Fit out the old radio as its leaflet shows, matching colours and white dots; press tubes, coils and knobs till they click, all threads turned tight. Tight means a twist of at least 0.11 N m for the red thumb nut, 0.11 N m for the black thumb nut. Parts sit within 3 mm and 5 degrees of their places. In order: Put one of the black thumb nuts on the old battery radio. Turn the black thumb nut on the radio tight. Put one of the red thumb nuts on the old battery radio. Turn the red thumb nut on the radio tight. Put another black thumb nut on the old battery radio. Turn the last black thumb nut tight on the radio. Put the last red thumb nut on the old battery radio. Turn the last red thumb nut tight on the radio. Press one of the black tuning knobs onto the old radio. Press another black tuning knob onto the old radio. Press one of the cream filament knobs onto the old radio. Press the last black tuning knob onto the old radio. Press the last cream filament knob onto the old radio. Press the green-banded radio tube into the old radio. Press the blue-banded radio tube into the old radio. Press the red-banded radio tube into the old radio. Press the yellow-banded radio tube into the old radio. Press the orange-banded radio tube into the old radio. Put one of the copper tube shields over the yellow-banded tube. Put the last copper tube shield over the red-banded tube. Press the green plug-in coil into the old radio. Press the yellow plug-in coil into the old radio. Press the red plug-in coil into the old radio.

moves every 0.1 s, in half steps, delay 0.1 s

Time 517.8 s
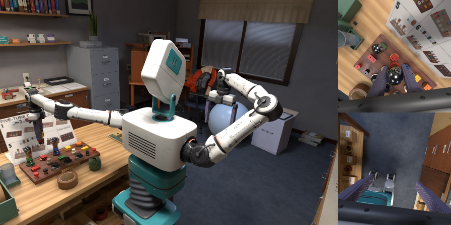C522 R571623517500600500577500436128e597570447 L312679557500600500481500598040e374612515

L500568500
L500558500
L500546500
L500526502
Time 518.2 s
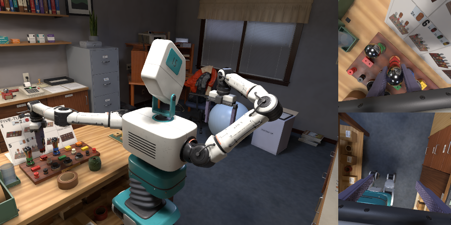C522 R572623517500600500577500436128e597570447 L312693557500600500481500598040e373620513

hold
hold
hold
hold
L500508500
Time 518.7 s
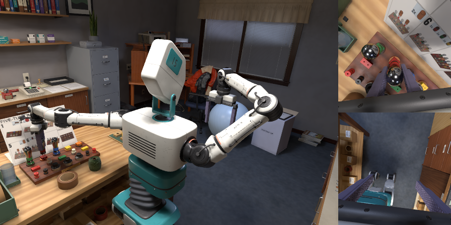C522 R572623517500600500577500436128e597570447 L312695557500600500481500598040e373622514

L500516498
L500516500
L500512500
L500512500
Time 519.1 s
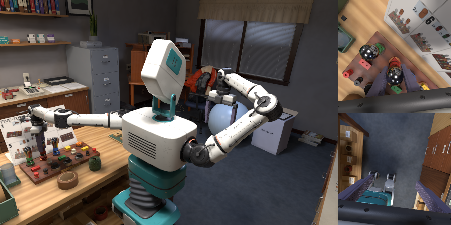C522 R571623517500600500577500436128e597570447 L312698557500600500481500598040e373623514

L500510500
L500506500
hold
hold
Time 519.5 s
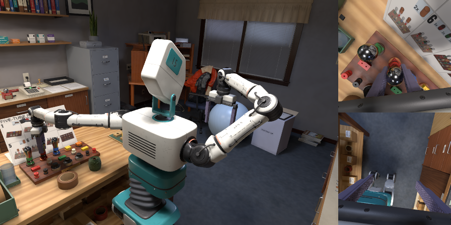C522 R572623517500600500577500436128e597570447 L312700557500600500481500598040e373624514

hold
L502508500
L502516500
L500522500
L500532500
